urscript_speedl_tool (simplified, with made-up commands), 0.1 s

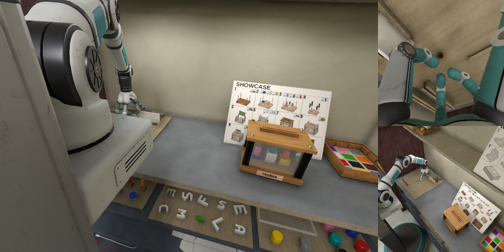R -319 436 924, 0 100 0, -97 0 23, 22, tips 0 -19 133, 113 -36 129, 11 15 133, -11 15 133, -113 -37 129. Base. Camera 486, 3 46 89, 100 -6 0

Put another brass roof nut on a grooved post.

speedl(in_tool([0.004, -0.009, 0.042, 0.01, 0.01, 0.07]), a=5)
rq_move(219)
set_thumb([0.000, 0.000, 0.000])
set_index([0.000, 0.000, 0.000])
set_middle([0.000, 0.000, 0.000])
set_ring([0.000, 0.000, 0.000])
set_little([0.000, 0.000, 0.000])
set_base([0.000, 0.000, 0.00])
